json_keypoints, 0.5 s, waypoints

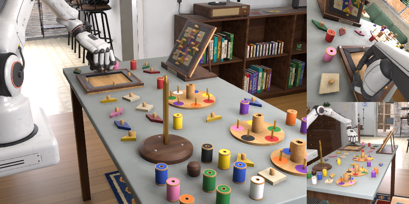R 489 487 779, 4 -4 -100, 63 -77 6, 3, tips 25 49 154, 26 82 156, 9 64 89, -15 61 79, -31 59 72. Base. Camera 75 -1003 1246, 38 85 -37, 91 -41 -1
{"arm": {"points": [483.9, 492.7, 898.5, 482.1, 496.2, 778.0, 496.5, 478.7, 779.5], "thumb": [24.8, 48.8, 154.1], "index": [25.9, 81.8, 156.3], "middle": [9.3, 63.8, 89.3], "ring": [-14.7, 61.0, 79.3], "little": [-31.3, 59.3, 72.4]}, "base": [0.0, 0.0, 0.000]}

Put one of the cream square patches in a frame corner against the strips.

{"arm": {"points": [487.8, 517.5, 924.1, 481.2, 525.9, 803.4, 503.5, 501.4, 805.1], "thumb": [24.8, 41.8, 154.1], "index": [24.9, 90.8, 156.4], "middle": [9.3, 61.7, 103.9], "ring": [-14.5, 57.6, 90.0], "little": [-30.0, 55.3, 80.0]}, "base": [0.0, 0.2, 0.000]}
